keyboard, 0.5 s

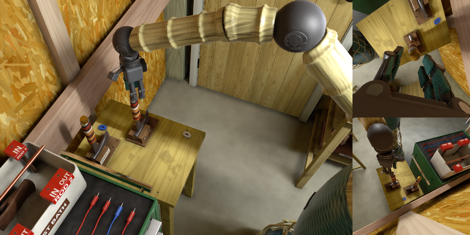R -144 899 735, 0 100 0, -40 0 92, 46. Camera 1215, 0 82 57, 100 0 0

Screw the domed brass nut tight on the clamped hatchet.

> d46 r56 s18 z24
